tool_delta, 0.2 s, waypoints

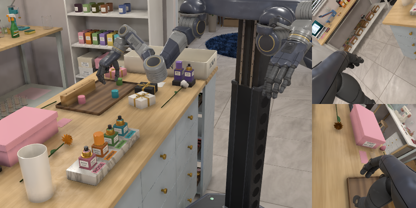R -240 565 1579, -2 100 -2, -84 -3 -54, 49, tips 15 15 124, 24 79 125, 6 79 125, -10 40 66, -22 39 60. L 350 387 972, 0 100 0, 75 0 66, 96, tips 15 12 123, 21 -106 124, 4 -106 125, -13 -107 122, -28 -104 102. Base. Camera 737, -1 40 91, 100 3 0

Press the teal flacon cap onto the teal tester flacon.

R446468501500500504499t500500500i500501500m500499500r500500500l500500500 L500500499 B500500500
